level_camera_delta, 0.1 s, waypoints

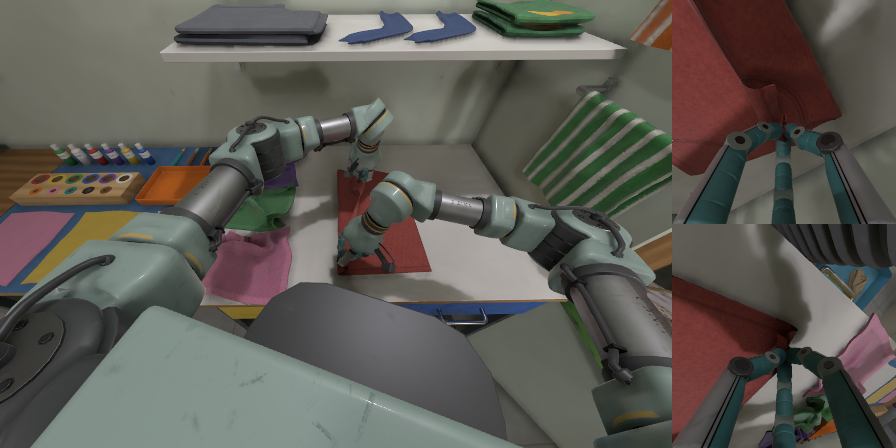R 23 517 289, -37 93 -1, -93 -37 -3, 2, tips 0 -6 147, 8 7 148, -9 6 147. L 85 495 591, -1 95 31, -99 -5 11, 2, tips 0 8 147, 8 -5 147, -7 -5 148. Base. Head 18 52. Camera 1313, 0 79 61, 100 0 0

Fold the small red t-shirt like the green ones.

R509508501500500501522t500523485i473482478m528483478 L522516500498504501525t500477485i471516478m530518476 B500500500 E499500
